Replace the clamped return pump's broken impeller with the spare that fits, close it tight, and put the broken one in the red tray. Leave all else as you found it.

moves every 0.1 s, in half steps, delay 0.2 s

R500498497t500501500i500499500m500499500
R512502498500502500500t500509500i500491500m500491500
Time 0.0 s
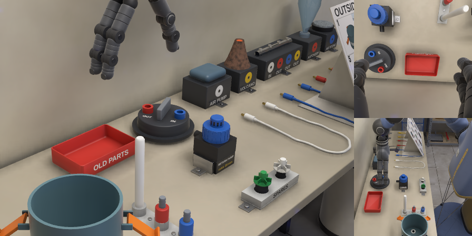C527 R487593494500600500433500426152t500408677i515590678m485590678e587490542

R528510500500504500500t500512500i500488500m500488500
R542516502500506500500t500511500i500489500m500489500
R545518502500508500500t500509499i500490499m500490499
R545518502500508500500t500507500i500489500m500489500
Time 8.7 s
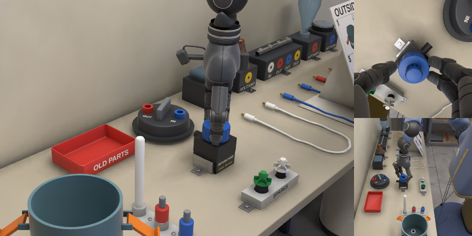C527 R526630498500600500525500597059t500458676i515539678m485540678e604483551

R500498497500600500500i500499500e493524529
R500498497500600500500
R500498497500598500500e495524525
R500498497501598502500
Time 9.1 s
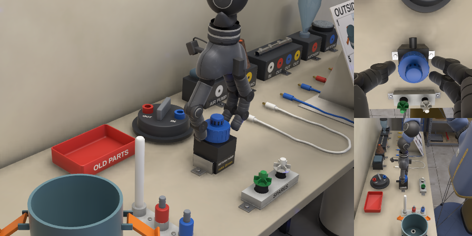C527 R526630498500600500584500554062t500457676i515542678m485541678e603488557

R500498497501600502500e492524522
R500498497500600500500
R500500497500600500500e490526523
R500500497500600500500
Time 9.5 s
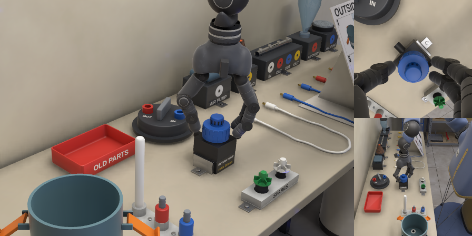C527 R526630498500600500598500482062t500457676i515541678m485541678e601493562

R500498497500598500500e494524521
R502498499500598500500
R500498497500598500500e492524519
R500500497500600500500
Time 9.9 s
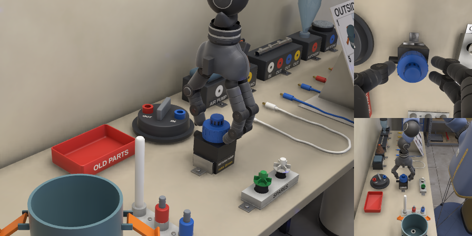C527 R526630499500600500561500421062t500457676i515541678m485541678e600498566

R499498496500600500500e493524516
R500498497500600500500
R502498496500598500500e493524516
R500498497500598500500
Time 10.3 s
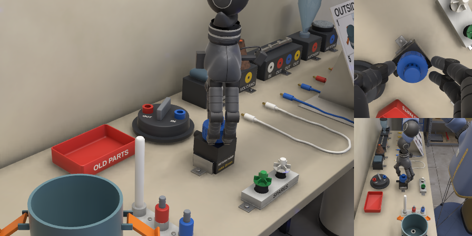C527 R526630498500600500491500400062t500457676i515541678m485541678e599503570

R502498499500600500500e493524516
R502500499500590500500t500504501i500495500m500495500
R500498497500556500500
R500498497500522500500t500505500m500495500
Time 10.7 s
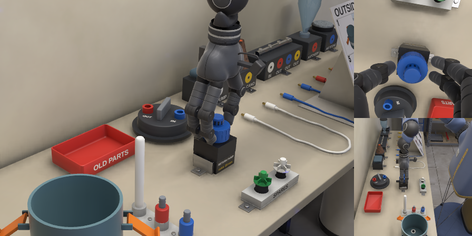C527 R526630498500600500426500432062t500457676i515541678m485541678e597507573

Rt500505500i500495500m500494500
Rt500505500i500495500m500494500
Rt500501500i500495500m500494500
Ri500495500m500499500
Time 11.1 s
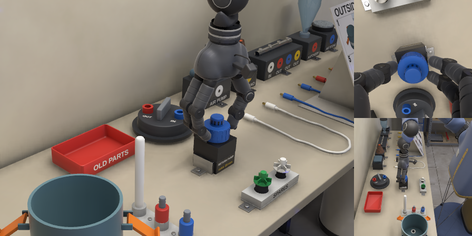C527 R526630499500600500416500446050t500463677i515536678m485535678e597508574

Ri500499500
Rt500514497i500492498m500490497
Rt500525492i500484495m500481494
Rt500532488i500478493m500475492
R499498496500490500500t500531489
R499498496500456500500i500478493e502488490
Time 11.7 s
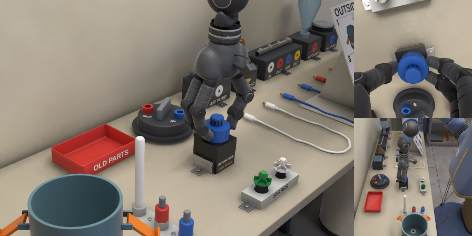C527 R526630499500600500416500446044t500465676i515531678m485532678e597509574

R499496496502420499500
R499496496503402500500
R497496497500400500500e507480487
R499496496500400500500
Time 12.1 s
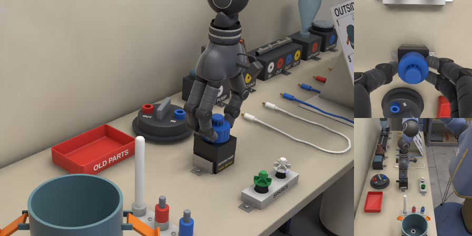C527 R526630499500600500444500417044t500465676i515531677m485532678e598505572

R499496496500400500500e505478483
R499496496500398500500
R499496496502398499500e505478481
R498496494502398499500
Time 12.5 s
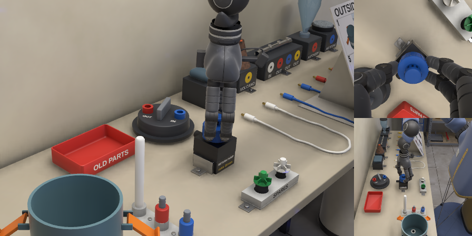C527 R526630499500600500514500401044t500465676i515531677m485531678e600500568

R498496494500400500500e506476479
R498496494500400500500
R499496493500400500500
R499496493500400500500e508478481
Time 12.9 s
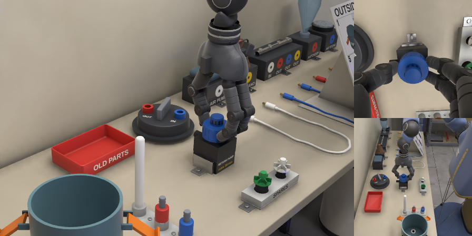C527 R526630499500600500577500437044t500465676i515531677m485531678e601495564

R501496494500398500500
R501496494500398500500e507476477
R501496494500400500500
R501496494500400500500
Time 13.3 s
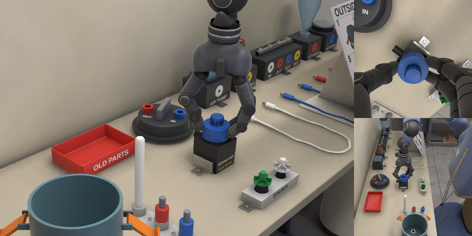C527 R526630499500600500600500506044t500465676i515531677m485531678e602490559

R501496494500400500500e505478475
R501496494500400500500
R501496494500398500500
R501496494500398500500e504478473
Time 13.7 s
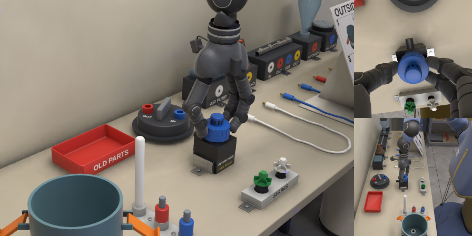C527 R526630499500600500570500571044t500465676i515531677m485532678e604485554

R501496494500400500500
R501496494500406500500t500523493i500483496m500482495
R500496497500436500500t500508498i500494499m500493499
R500496497500472500500t500499500i500501500m500501500
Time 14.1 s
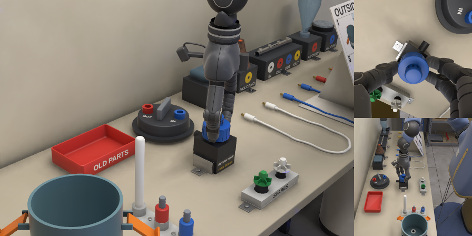C527 R526630498500600500504500600043t500466676i515531677m485532678e605480548

Rt500498500i500502500m500502500
R500498497500506500500t500497500i500503500m500503500
R500498497500540500500t500496500i500503500m500503500e498508510
R500498497500578500500t500493500i500507500m500507500
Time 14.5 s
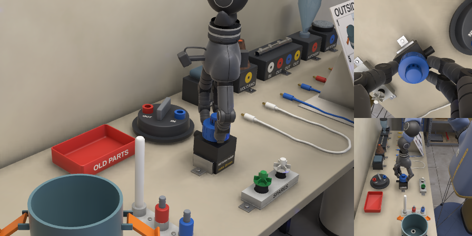C527 R526630498500600500484500599049t500463676i515534678m485535678e605480547

R500498497500596500500t500495500e494522528
R500498500500600500500m500504500
R500498497500600500500
R500498497501600502500e491524528
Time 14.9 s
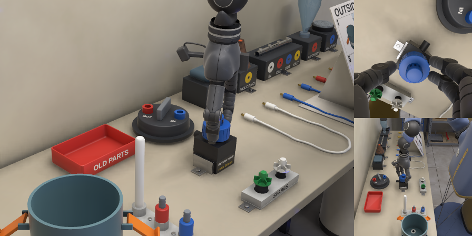C527 R526630499500600500540500592060t500457676i515540678m485541678e604484552

R500498497501598502500
R500498497500598500500e493524523
R500498497500600500500
R500498497500600500500e492524522
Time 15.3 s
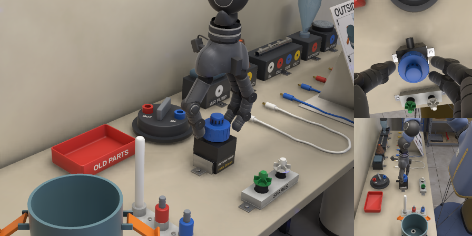C527 R526630498500600500591500541061t500457676i515541678m485541678e603489558

R500500497500600500500
R500500497500598500500e490526523
R500500497500600500500
R500496497500600500500e492524519
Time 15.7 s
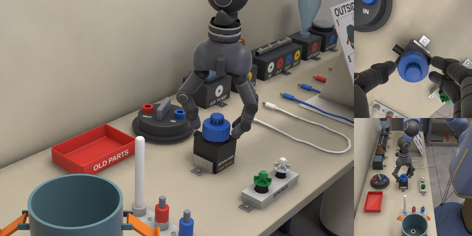C527 R526630498500600500595500468061t500457676i515541678m485541678e601494563

R500498497500600500500
R499498496500598500500e491524518
R500500497500598500500
R500498497500600500500e493524516
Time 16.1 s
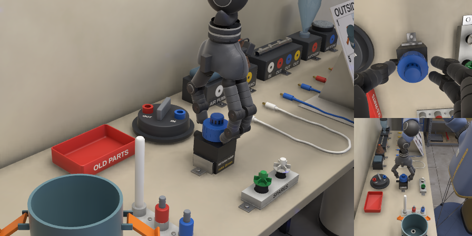C527 R526630498500600500548500412061t500457676i515541678m485541678e600499567

R502498499500600500500
R502498496500598500500
R500498497500600500500e491524515
R500498497502600499500
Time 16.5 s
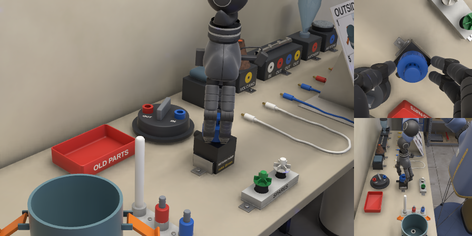C527 R526630498500600500477500403061t500457676i515541678m485541678e599504571

R500498497500594500500t500503500i500497500m500496500
R500500497500564500500t500505500i500495500m500495500e496518511
R502500499500528500500m500495500
Rt500505500i500495500m500494500
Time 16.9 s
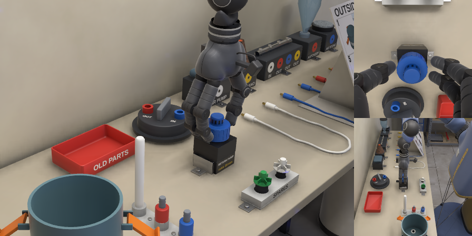C527 R526630498500600500419500441059t500458676i515540678m485540678e597508574

Rt500505500i500495500m500494500
Ri500495500m500494500
Rt500499500i500495500m500499500
Ri500495500
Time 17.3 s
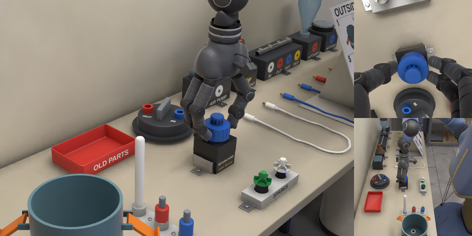C527 R526630498500600500416500446048t500463677i515534678m485534678e597508574

Rt500505499i500497499m500495499
R500498497t500518495i500490497m500486496
Rt500529491i500482494m500478493
R500498497500496500500t500532489i500478493m500476492
R499496496500462500500
R497496497500424500500m500476492e504484489
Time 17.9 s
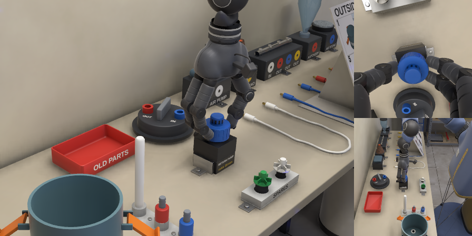C527 R526630498500600500416500446044t500465676i515531677m485532678e597508574

R497496497500404500500
R499496496501400502500
R499496496500400500500e506478485
R497496497500400500500
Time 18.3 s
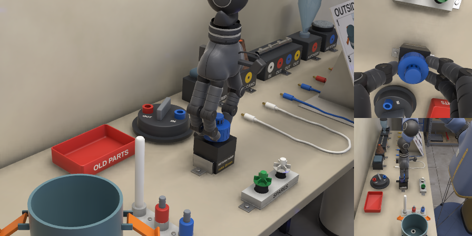C527 R526630499500600500457500410043t500465676i515530677m485531678e598504571

R499496496500400500500e506476482
R499496496500400500500
R498496494500400500500
R498496494500400500500e508478481
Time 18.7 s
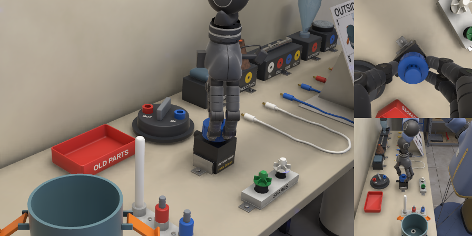C527 R527630499500600500529500404043t500465676i515530677m485531678e600499567

R498496494500398500500
R499494493500398500500
R499496493500400500500e506476479
R499496493500400500500
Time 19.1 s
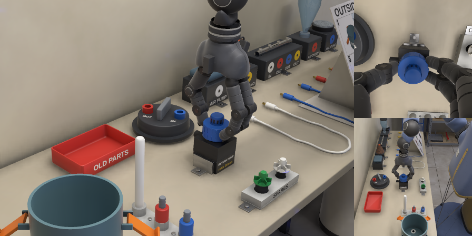C527 R526630499500600500586500449043t500465676i515530677m485531678e601494563

R499494493500400500500
R499496493500400500500e506478479
R501496494500400500500
R501494494500398500500e507476474
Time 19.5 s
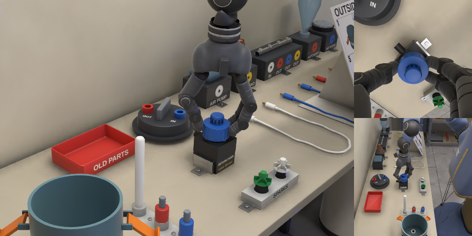C527 R526630499500600500598500520043t500465676i515530678m485531678e603489558

R501494494500398500500
R501496494500400500500
R501494494500400500500e504480473
R501494494502400499500
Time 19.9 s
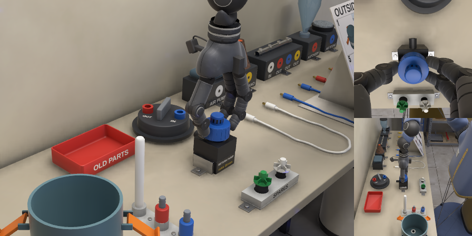C527 R526630499500600500559500581043t500465676i515531678m485532678e604484553

R502494496502402499500
R502492496500434500500e506486482
R500492497500472500500
hold
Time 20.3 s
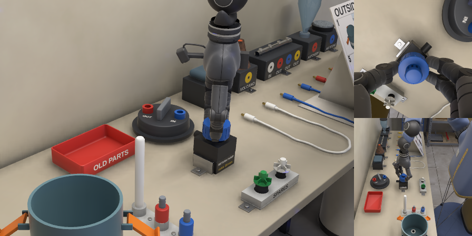C527 R526629498500600501492499600043t500466676i515531678m485532678e605479547

hold
hold
hold
R500476497
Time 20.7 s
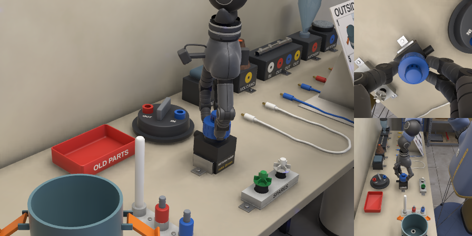C527 R526629498500600500486500599043t500466676i515531678m485532678e606479546

R504456502
R519454518
R537466537
R551482554e562490535
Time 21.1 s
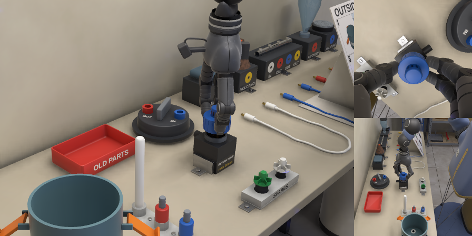C527 R527623499500600501486499599043t500466676i515531678m485532678e611476547

R560494565e567492541
R563504568e564498544
R560514565e555506546
R549540551e526522548
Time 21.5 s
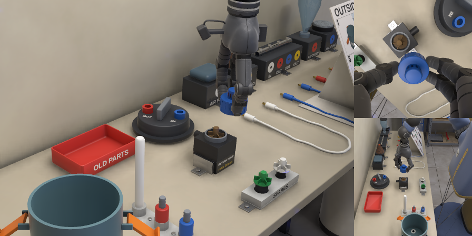C527 R538620512500600500486500599043t500466676i515531678m485532678e626474556

R533564535e493556570
R517580517e463566566
R507582505e451556542
R502566499e455538518
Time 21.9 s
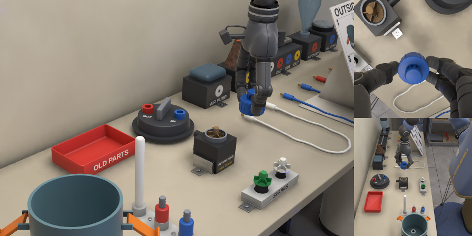C527 R547631522500600500486500599043t500466676i515531678m485532678e626483569

R502546496e468528511
R502530496e479520509
R500520497
R499510498
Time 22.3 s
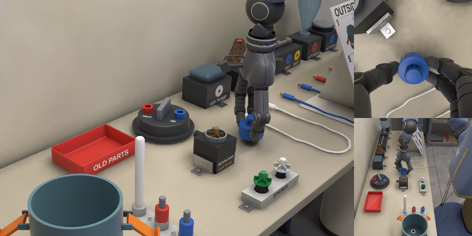C527 R548644522500600500486500599043t500466676i515531678m485532678e619489571

hold
hold
hold
Rt500515496i500488497m500487497
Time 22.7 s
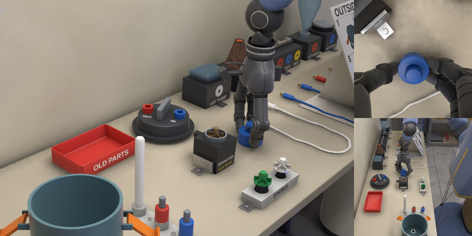C527 R548646522500600500486500599043t500466676i515531678m485532678e618490571

Rt500501500i500499500m500499500
R502498499500498500500t500499500i500501500m500501500
Rt500498500i500503500m500503500
Rt500497500i500504500m500504500
Rt500494500i500509500m500507500
Rt500494500m500507500
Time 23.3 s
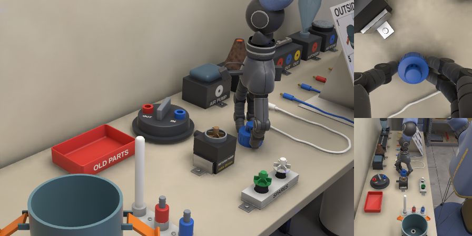C527 R548646522500600500485500599049t500463676i515533678m485535678e618490572

R500492497t500496500m500504500
R500470497t500499500i500502500m500502500
R500442497
R499418496e549460484
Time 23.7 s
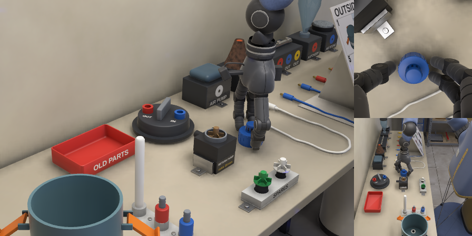C527 R548645522500600500485500599061t500457676i515541678m485541678e620489571

R495408491e550456475
R481410477e530460468
R464426459e501470463
R449454441e463484458
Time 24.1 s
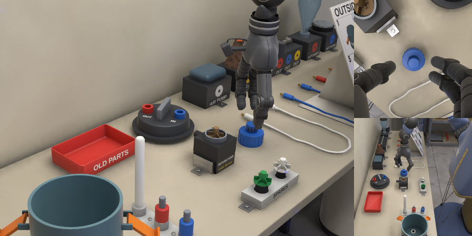C527 R547628521500600500485500599061t500457676i515541678m485541678e629480566

R438478429e439496457
R435492426e431502456
R441496430e436506459
R455496444e450508471
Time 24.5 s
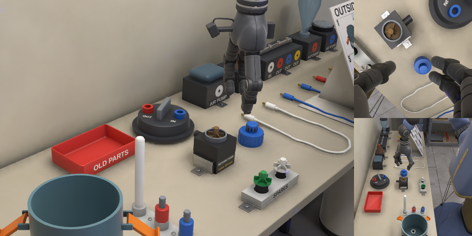C527 R536620509500600501485499599061t500457676i515541678m485541678e618477555

R469496461e468506482
R485496481
R497498493
hold
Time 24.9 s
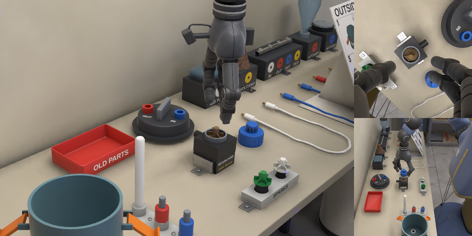C527 R527619499501600501486499599061t500457676i515541678m485541678e611478550

hold
hold
hold
hold
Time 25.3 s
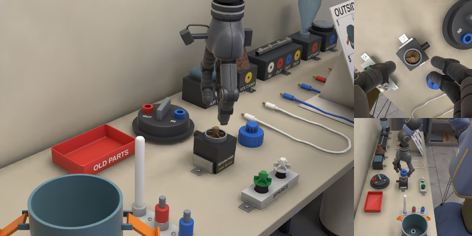C527 R527619499500600500485500599061t500457676i515541678m485541678e611478550

R500500497
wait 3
Rt500497501i500503501m500503501
Rt500485504i500516503m500516503
Rt500469504i500533503m500533503
Rt500458500i500538501m500538501
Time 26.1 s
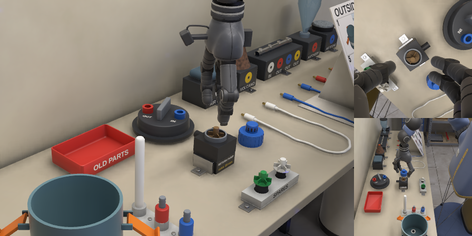C527 R527620499500600500485500599064t500456677i515543679m485543679e611478550

Rt500465497i500534497m500534497
Rt500480496i500521496m500521496
Rt500491497m500510497
hold
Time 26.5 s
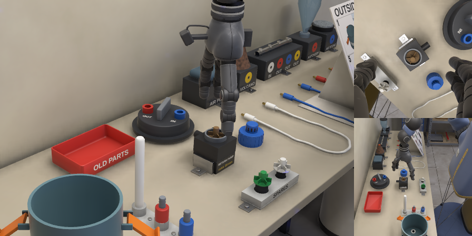C527 R527620499500600500485500599149t500413678i515584680m485584680e611478550

Rt500499499i500500499m500500499
R499500498500502500500t500509500i500491500m500491500
R499502498t500512500i500488500m500488500
R497504497500504500500t500512500i500488500m500488500
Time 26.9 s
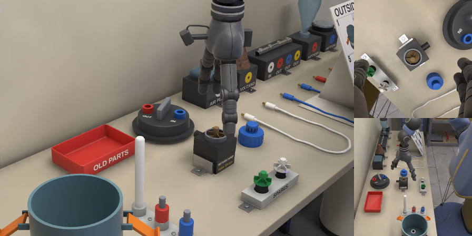C527 R527620499500600500486500599152t500409677i515589678m485589678e610478550

R499506496500504500500t500509500i500489500m500489500
R499506496500504500500t500507500i500489500m500489500
R497506497t500506500i500489500m500489500
R497504497500504500500t500506500i500489500m500489500
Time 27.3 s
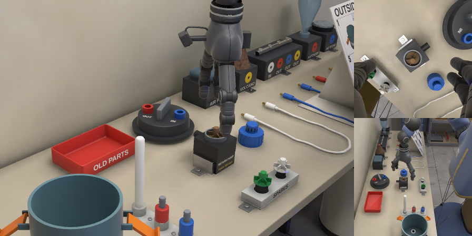C527 R526621499500600500488500599128t500423677i515574678m485574678e609479551

R499504498t500507500i500489500m500489500
R499506498500504500500t500507500i500488500m500489500
R497506497t500508500i500488500m500489500
R497504497500504500500t500508500i500488500m500489500
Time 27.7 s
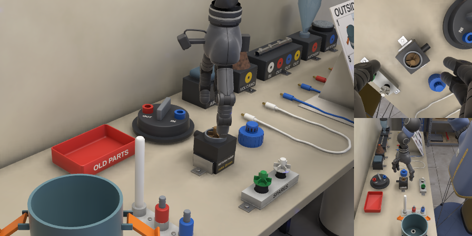C527 R526622499500600500491500600107t500431677i515561678m485560678e608480551

R497504497t500509499i500488495m500488496
R499506498501502502500t500509499i500488490m500488491
R499506498501504502500t500509500i500487484m500488486
R497504497500504500500t500509500i500489486m500488485
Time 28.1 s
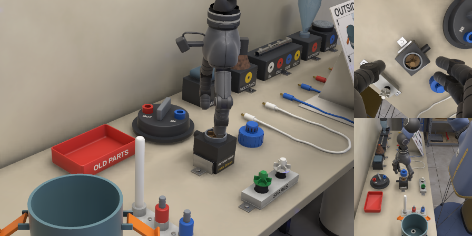C527 R525624499500600500493500600082t500441677i515545676m485546676e607481552

R497504497500504500500t500512493i500490491m500489490
R499506498t500512489i500490497m500490495
R500510497500502500500t500512485i500494499
R500516497t500512488i500495500m500495500
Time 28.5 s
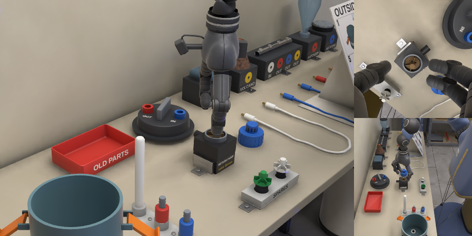C527 R525625499500600500496500600055t500454673i515531660m485531661e606482552

R500524497t500510492m500497500
R500526497t500508497
R500526497t500505499e482512499
R500520497t500501501
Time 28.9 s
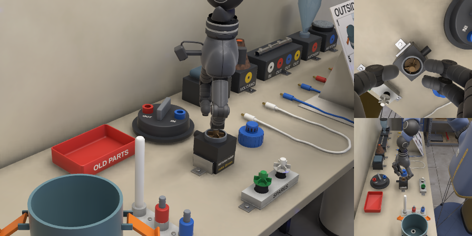C527 R525630499500600500497500600034t500468659i515525660m485525660e603485553

Rt500503500
hold
hold
hold
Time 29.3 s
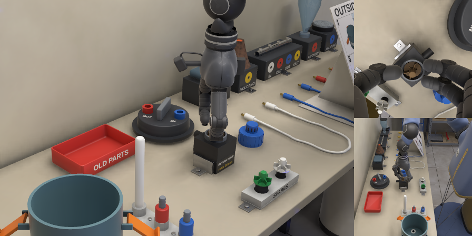C527 R525633499500600500497500600030t500472659i515525660m485525660e602486553

R500500497
R500504497
R499508498
R499510498
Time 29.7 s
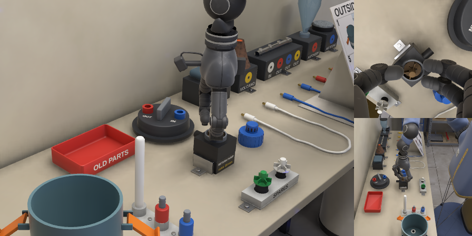C527 R525634499500600500497500600029t500474659i515525660m485525660e601486553

R500508497
R500508497
R500498497
hold
